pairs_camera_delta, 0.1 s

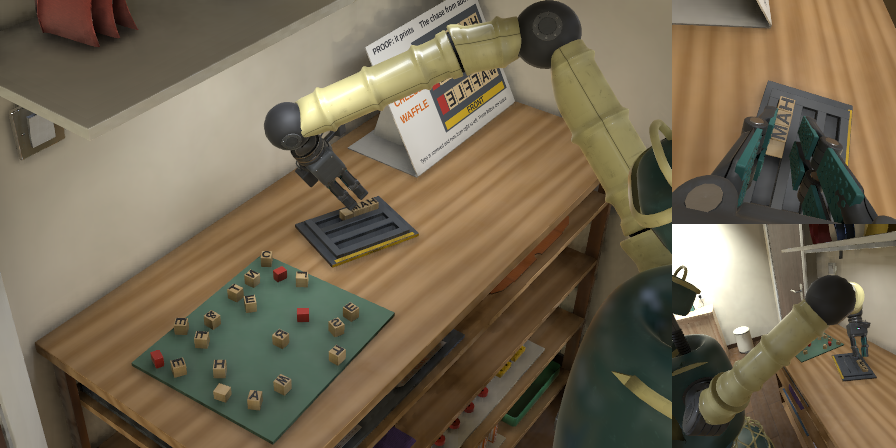R 26 -64 1881, 49 49 72, 50 52 -69, 26. Base. Camera 1150, 0 -80 -60

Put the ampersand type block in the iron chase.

position x=+2 y=+3 z=-21 rotation rx=+0.0 ry=+4.8 rz=+3.6 | base forward=+0 left=+0 turn_left=+0.0
